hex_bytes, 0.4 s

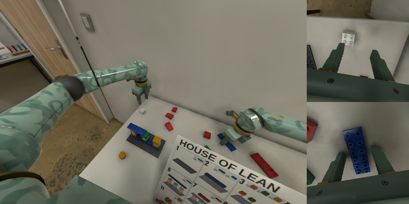R 388 529 231, 1 100 0, 93 -1 36, 52. L -64 449 460, 1 100 1, 63 -1 78, 52. Base. Camera 1301, 0 71 70, 100 0 0

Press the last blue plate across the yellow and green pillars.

7FC801808800800800FFD80080080080080080087D800800800
